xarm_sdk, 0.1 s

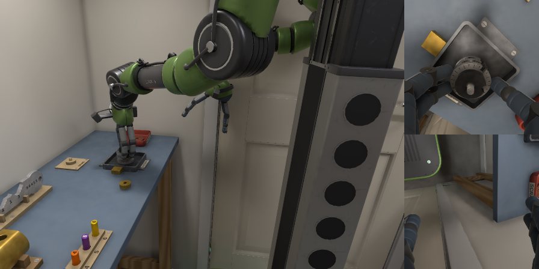R 201 -222 112, 35 0 -94, 94 0 35, 126, tips 0 -75 146, 12 74 147, -12 74 147. L 433 -78 46, 0 0 -100, 58 -82 0, 46, tips 0 32 145, 12 -31 147, -12 -31 147. Base. Camera 139 626 385, 8 -93 -36, -99 -10 4
right.set_servo_cartesian([201.4, -221.9, 111.8, 159.8, 0.0, 90.3])
right.set_gripper_position(850)
right.move_thumb(0.0, -74.9, 145.6)
right.move_index(11.5, 73.7, 146.7)
right.move_middle(-11.5, 73.7, 146.7)
left.set_servo_cartesian([433.4, -77.9, 46.1, 180.0, 0.1, 35.2])
left.set_gripper_position(308)
left.move_thumb(0.0, 31.8, 145.3)
left.move_index(11.5, -31.3, 146.9)
left.move_middle(-11.5, -30.7, 146.8)
base.move(0.0, 0.0, 0.0)

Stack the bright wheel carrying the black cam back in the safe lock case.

right.set_servo_cartesian([201.5, -221.8, 111.8, 159.8, 0.0, 90.3])
right.move_index(11.5, 73.6, 146.7)
right.move_middle(-11.5, 73.6, 146.7)
left.set_servo_cartesian([433.1, -78.6, 58.6, 180.0, 0.1, 35.2])
left.set_gripper_position(353)
left.move_thumb(0.0, 35.8, 145.3)
left.move_index(11.5, -35.3, 146.9)
left.move_middle(-11.5, -33.8, 146.8)
